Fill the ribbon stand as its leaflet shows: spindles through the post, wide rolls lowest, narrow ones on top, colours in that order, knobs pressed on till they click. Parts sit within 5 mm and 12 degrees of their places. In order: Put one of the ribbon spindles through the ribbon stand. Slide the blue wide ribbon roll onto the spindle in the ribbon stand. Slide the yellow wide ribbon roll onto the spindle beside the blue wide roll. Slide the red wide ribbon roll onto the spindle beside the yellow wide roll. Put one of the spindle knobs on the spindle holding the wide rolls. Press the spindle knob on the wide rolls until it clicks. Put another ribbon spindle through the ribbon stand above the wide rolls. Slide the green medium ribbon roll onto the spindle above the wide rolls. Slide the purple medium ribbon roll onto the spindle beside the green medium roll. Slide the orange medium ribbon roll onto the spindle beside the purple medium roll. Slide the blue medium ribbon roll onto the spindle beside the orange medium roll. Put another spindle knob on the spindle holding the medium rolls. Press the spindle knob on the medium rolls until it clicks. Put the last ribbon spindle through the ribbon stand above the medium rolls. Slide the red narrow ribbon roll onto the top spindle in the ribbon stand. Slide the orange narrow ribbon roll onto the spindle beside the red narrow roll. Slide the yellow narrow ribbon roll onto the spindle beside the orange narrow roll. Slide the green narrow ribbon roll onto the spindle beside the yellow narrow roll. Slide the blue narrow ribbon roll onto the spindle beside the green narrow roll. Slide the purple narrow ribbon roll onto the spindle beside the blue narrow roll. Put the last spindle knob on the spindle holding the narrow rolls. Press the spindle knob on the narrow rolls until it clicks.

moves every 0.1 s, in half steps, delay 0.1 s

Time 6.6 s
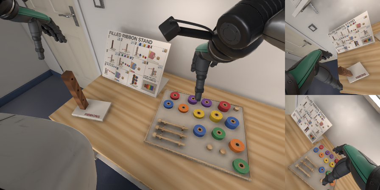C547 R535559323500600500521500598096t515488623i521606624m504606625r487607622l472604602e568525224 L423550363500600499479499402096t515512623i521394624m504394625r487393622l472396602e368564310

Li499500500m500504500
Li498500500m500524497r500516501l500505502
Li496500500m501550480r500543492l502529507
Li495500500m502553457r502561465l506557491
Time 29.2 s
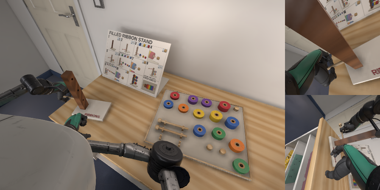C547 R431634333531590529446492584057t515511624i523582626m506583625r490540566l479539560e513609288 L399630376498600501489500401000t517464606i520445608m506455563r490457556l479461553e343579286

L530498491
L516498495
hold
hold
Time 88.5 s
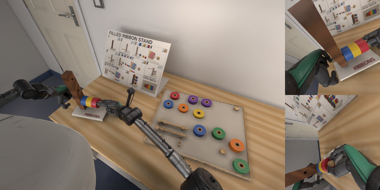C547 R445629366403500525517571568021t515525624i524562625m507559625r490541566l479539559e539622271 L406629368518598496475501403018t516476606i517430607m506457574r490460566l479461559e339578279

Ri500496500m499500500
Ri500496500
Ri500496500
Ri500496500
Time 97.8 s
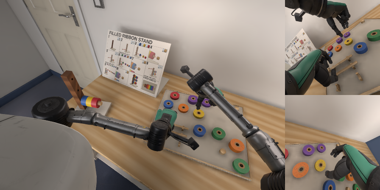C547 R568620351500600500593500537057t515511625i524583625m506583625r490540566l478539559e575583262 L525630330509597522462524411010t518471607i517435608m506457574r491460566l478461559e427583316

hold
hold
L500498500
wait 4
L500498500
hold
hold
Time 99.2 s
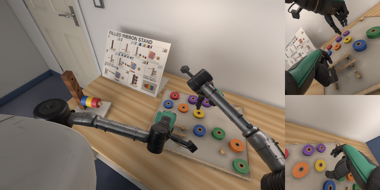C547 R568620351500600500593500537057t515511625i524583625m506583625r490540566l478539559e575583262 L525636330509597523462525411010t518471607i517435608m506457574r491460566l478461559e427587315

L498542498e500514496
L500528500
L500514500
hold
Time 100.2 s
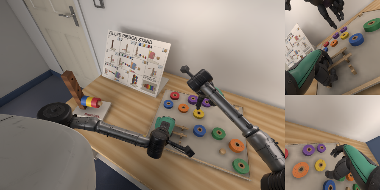C547 R568620351500600500593500537057t515511625i524583625m506583625r490540566l478539559e575582262 L525642330509597523462525411005t518468607i518439608m506457574r491460566l478461559e427589314

Lt500499500i500505500
Lt500498500i500505500
Lt500499500i500500499
Lt501498498i501503498m500500499
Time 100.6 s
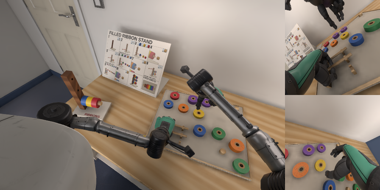C547 R568620351500600500593500537057t515511625i524583625m506583625r490540566l478539559e575582262 L525642330509597523462525411000t517466607i518444609m506457574r491460566l478461559e427589314

Lt501495496i502506496m500500497r500500497l501500498
Lt501492495i502509495
L500486500m500500497r500500497l501500497
L500464500t500492496i500509496m500500497r500500497
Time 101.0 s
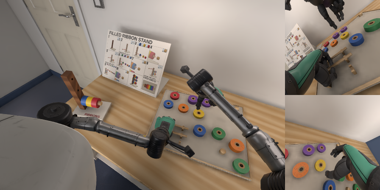C547 R568620351500600500593500537057t515511625i524583625m506583625r490540566l478539559e575582262 L525642330509597523462525411000t518464605i520445607m507457571r491460563l479461557e427589314

L492436504m500500497l500500498
L477416515500498500500i502508496m500500497r499500497l500500498e475460515
L454418532m500500497l500499498e453458520
L429438551502498498500m500500497r500499497l500499498e427466523
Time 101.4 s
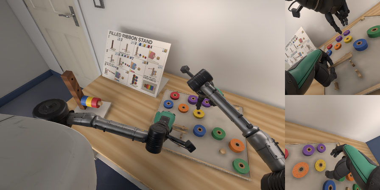C547 R568620351500600500593500537057t515511625i524583625m506583625r490540566l478539559e575582262 L522629332509597523463525411000t517464606i519445608m507457567r490460560l479461554e422582317

L413460564502498498500e407478520
L407466570500496500500m500499498r500499498l500499498e401482513
L405466569500496500500e404482505
L405468567502496500500e404484499
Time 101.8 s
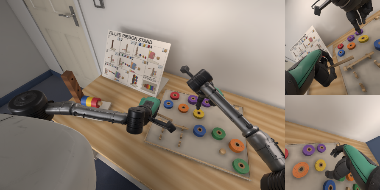C547 R568620351500600500593500537057t515511625i524583625m506583625r490540566l478539559e575582262 L507621343510597524464526410000t517464605i520445608m507456565r490459557l479459552e408579320

L405468569t502492497m500499499r500499499l500499499e406484491
L407468570502496500500e411484486
L405466569e415484482
L405468567502496500500t502492496r499499500e419488478
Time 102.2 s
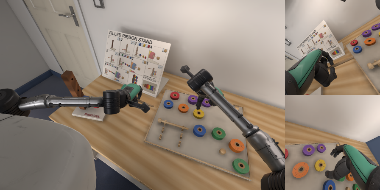C547 R568620351500600500593500537057t515511625i524583625m506583625r490540566l478539559e575582262 L486614359510596526467528410000t517464606i520445608m507455563r490458556l478458551e385575317

L405468567502496498500e423488474
L407466568502496498500e431488473
L405468567e437490471
L407468568502496500500e445490471
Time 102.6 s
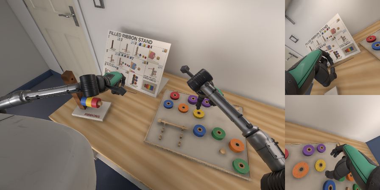C547 R568620351500600500593500537057t515511625i524583625m506583625r490540566l478539559e575583262 L469608371510596527469529409000t517464606i520445608m507455563r490457556l478458551e373573313

L405466569e451488472
L407468568502496498500e455490472
L405468569
L405468567502496500500
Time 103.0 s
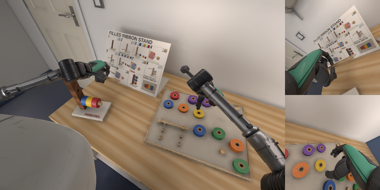C547 R568620351500600500593500537057t515511625i524583625m506583625r490540566l478539559e575582262 L448601387510595529471530409000t517464606i520445608m507455563r490457556l478458551e362571307

L405468567502496500500
L405468565504496498500
L399474557
L392482545502496498500e473494477
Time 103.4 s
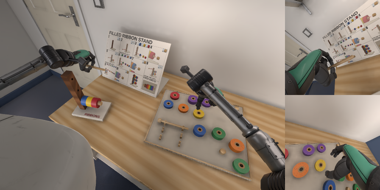C547 R568620351500600500593500537057t515511625i524583625m506583625r490540566l478539559e575582262 L429595400510595530474532409000t517464606i520445608m507455563r490457556l478458551e357570303

L387496523502496500500e460496462
L388512495t503492497i500509495
L398534463502498500500
L411546440
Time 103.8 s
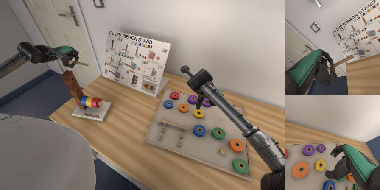C547 R568620351500600500593500537057t515511625i524583625m506583625r490540566l478539559e575582262 L409595404510594531475533409000t518464606i519445608m507455563r490457556l478458551e351570297

L425550426
L436550425
L447546431500498500500
L457542440
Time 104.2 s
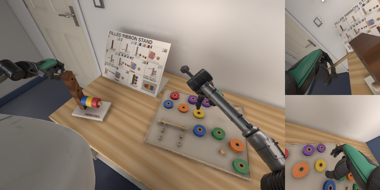C547 R568620351500600500593500537057t515511625i524583625m506583625r490540566l478539559e575582262 L392605389509594533476534409000t519465606i519446607m507455563r490457556l478458551e337573277

L474532453
L492522466
L503512478
hold
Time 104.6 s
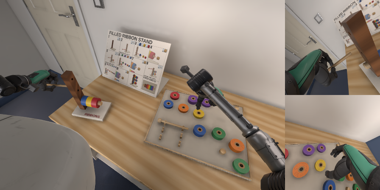C547 R568620351500600500593500537057t515511625i524583625m506583625r490540566l478539559e575582262 L387611381509594533477534409000t519465606i519446607m507455563r490457556l478458551e334572269

hold
hold
hold
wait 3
Lt500491495i501507495l501501501
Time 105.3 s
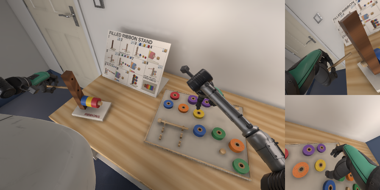C547 R568620351500600500593500537057t515511625i524583625m506583625r490540566l478539559e575582262 L388612380509594533477534409000t519465606i519446607m507455563r490457556l478458551e334572269

hold
Ll501501501
Lt501492496i502508496l501501501
hold
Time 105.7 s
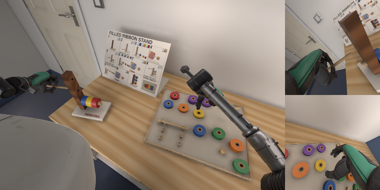C547 R568620351500600500593500537057t515511625i524583625m506583625r490540566l478539559e575582262 L388612380509594533477534409000t519464606i519445607m507455563r490457556l479459552e334572269

Ll501501501
hold
hold
hold
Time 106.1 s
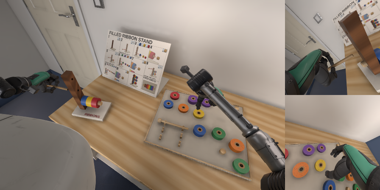C547 R568620351500600500593500537057t515511625i524583625m506583625r490540566l478539559e575582262 L388612380509594533477534409000t519464606i521446608m507455563r490457557l479460552e334572269

L500500500496500502500
L500500500490498504500
L500498500482496507500
L502496498473494511500
L504496498471494511500
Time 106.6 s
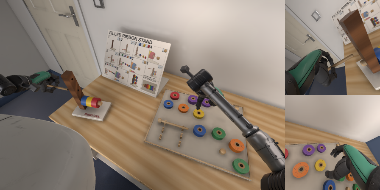C547 R568620351500600500593500537057t515511625i524583625m506583625r490540566l478539559e575582262 L387612380507596526478527406000t519464606i521446608m507455563r490457557l479460552e335572271

L504498500473494511500
L502498500477494511500
L502498500482496509500
L502498498486496505500
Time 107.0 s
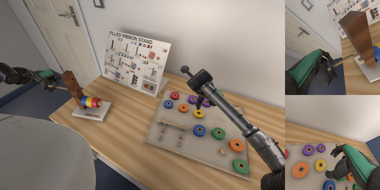C547 R568620351500600500593500537057t515511625i524583625m506583625r490540566l478539559e575582262 L388612379498600507480506402000t519464606i521446608m507455563r490457557l479460552e339572281

L500500498490498504500
hold
L500498500498500502500
L500498500
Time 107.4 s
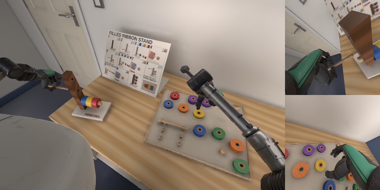C547 R568620351500600500593500537057t515511625i524583625m506583625r490540566l478539559e575582262 L388612379496600501481500402000t519464606i521446608m507455563r490457557l479460552e340572282

hold
hold
hold
L500500500502498500500
L500500502502494500500
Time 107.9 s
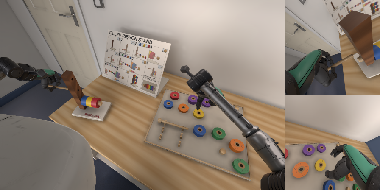C547 R568620351500600500593500537057t515511625i524583625m506583625r490540566l478539559e575582262 L388612379495600501482500402000t519464606i521446608m507455563r490457557l479460552e340572283

hold
hold
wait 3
L508500498
L516502497
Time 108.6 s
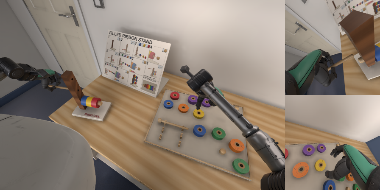C547 R568620351500600500593500537057t515511625i524583625m506583625r490540566l478539559e575582262 L388612379495600501484500401000t519464606i521446608m507455563r490457557l479460552e340572283

L518502495
L516500495
L512498495
L510498496
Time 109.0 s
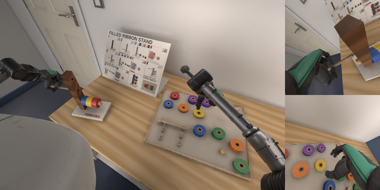C547 R568620351500600500593500537057t515511625i524583625m506583625r490540566l478539559e575582262 L391612378495600501484500401000t518464606i521446608m507455563r490457557l479460552e341573284

L510498496
L510500496
hold
L506498498
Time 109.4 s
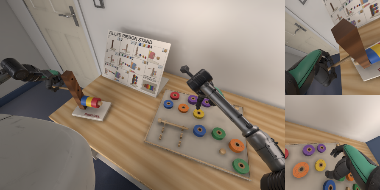C547 R568620351500600500593500537057t515511625i524583625m506583625r490540566l478539559e575582262 L393612378495600501484500401000t518464606i521446608m507455563r490457557l479460552e341573284

hold
hold
L494498502
L482498505
L474498505
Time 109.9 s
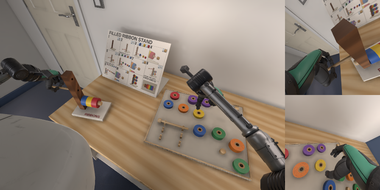C547 R568620351500600500593500537057t515511625i524583625m506583625r490540566l478539559e575582262 L392612378495600501484500401000t518464606i521446608m507455563r490457557l479460552e341573284

L476500505
L486500503
hold
L500498500502500502500
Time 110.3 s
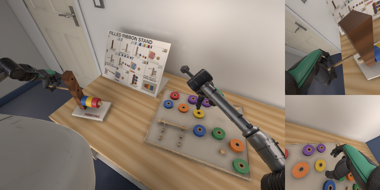C547 R568620351500600500593500537057t515511625i524583625m506583625r490540566l478539559e575582262 L388612379495600501484500401000t518464606i521446608m507455563r490457557l479460552e340573283

hold
hold
hold
R476498499502492496500
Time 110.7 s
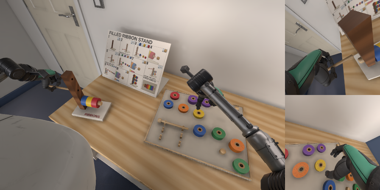C547 R568620351500600500593500537057t515511625i524583625m506583625r490540566l478539559e575582262 L388612379494600502484501401000t518464606i521446608m507455563r490457557l479460552e340573283

R450496500504484494500
R422496500504474490500
R406494501507468488500
R396494503507464486500e489500517
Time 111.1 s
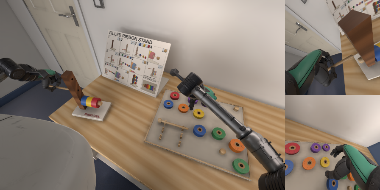C547 R555620351506600504586493551057t515511625i524583625m506583625r490540566l478539559e574584263 L388612379494600502484501401000t518464606i521446608m507455563r490457557l479460552e340573283

R394492503507464486500e487498521 Le500492500
R394492501507462486500e483500525
R394494499507462488500e479504527
R394494501507462488500e476502531
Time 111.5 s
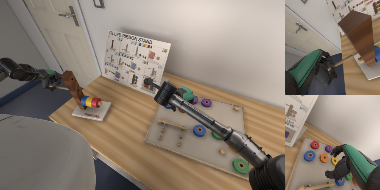C547 R534618352514598511568482571057t515511625i524583625m506583625r490540566l478539559e570584268 L388612379494600502484501401000t518464606i521446608m507455563r490457557l479460552e340572283

R394494501509464486500e472502535
R394494501509464486500e470502535
R394494501507462486500e466502534
R394494501507462488500e464500536
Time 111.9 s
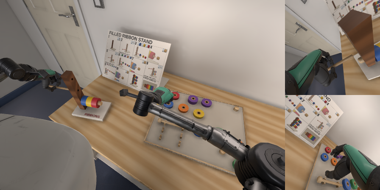C547 R513617353519596520546473585057t515511625i524583625m506583625r490540566l478539559e564584275 L388612379494600502484501401000t518464606i521446608m507455563r490457557l479460552e340572283

R396494501507462488500e462498536
R396494501509464486500e458498536
R396494501509462486500e456496534
R396494499509462486500e454496534
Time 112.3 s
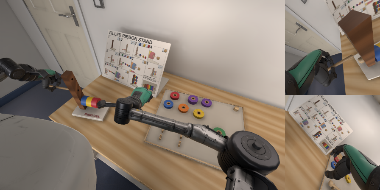C547 R495616354522593529523466591057t515511625i524583625m506583625r490540566l478539559e558584281 L388612379494600502484501401000t518464606i521446608m507455563r490457557l479460552e340572283

R396496499507462486500e452496532
R396494501507464488500e450494532
R398494501507464488500e449492530
R398496499509462486500e449492528
